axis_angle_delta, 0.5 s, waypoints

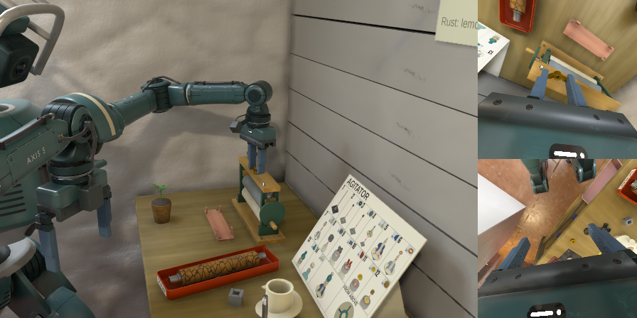R 283 -58 276, 0 0 -100, 0 100 0, 110. L 332 571 213, -1 0 -100, -84 55 1, 34. Base. Camera 809 -575 675, -40 86 -33, 91 42 1

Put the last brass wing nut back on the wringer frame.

left position: 3.0 -1.4 1.1; rotation: 0.07 -0.15 0.99 3.0; gripper: 0.0
base: 0.0 0.0 0.0
